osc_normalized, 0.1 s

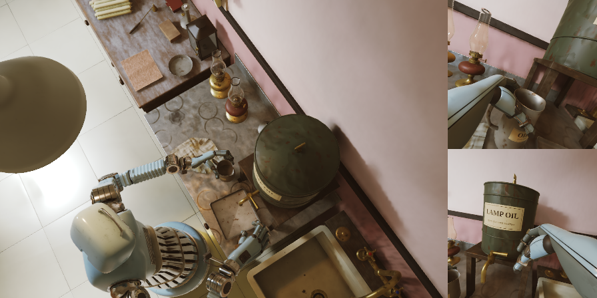R 495 -64 394, 5 56 -83, 95 23 21, 36, tips 17 63 127, 25 115 127, 6 115 127, -11 116 122, -28 119 106. L 479 260 138, 42 -77 -47, -89 -45 -6, 78, tips 16 -39 128, 25 -134 127, 6 -134 127, -12 -133 123, -27 -130 106. Camera 441 -186 1851, 4 30 -95, 96 -29 -5

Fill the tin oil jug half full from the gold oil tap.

[0.000, 0.000, 0.000, 0.000, 0.000, 0.000, 0.34, 0.000, 0.000, 0.000, 0.000, 0.000, 0.000, 0.000, 0.000, 0.000, 0.000, 0.000, 0.000, 0.000, 0.000, 0.000, -0.019, -0.117, 0.016, -0.003, -0.023, -0.018, -0.17, 0.000, 0.000, 0.000, 0.000, 0.000, 0.000, 0.000, 0.000, 0.000, 0.000, 0.000, 0.000, 0.000, 0.000, 0.000]
